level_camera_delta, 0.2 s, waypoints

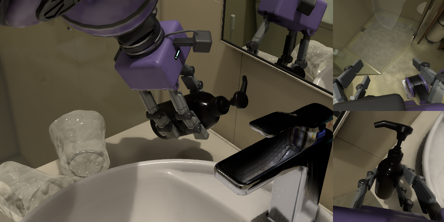R 42 451 686, 43 87 24, -33 40 -85, 61. L -749 696 335, 8 75 66, 99 2 -15, 128. Camera 1365, 0 55 84, 100 0 0

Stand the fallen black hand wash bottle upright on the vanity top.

R495495498495490487491 L500500500
